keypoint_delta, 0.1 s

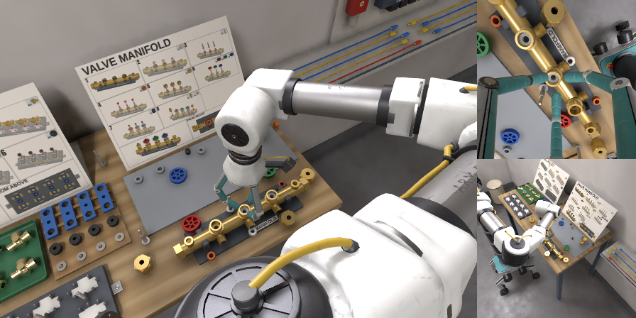R -6 676 357, -1 100 0, -55 0 -84, 28, tips 0 -21 200, 17 10 199, -17 10 199. Base. Camera 769, -3 81 59, 100 3 0

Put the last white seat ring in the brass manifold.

R518519470497501507494501499t500499500i501501500m499501500 B500500500
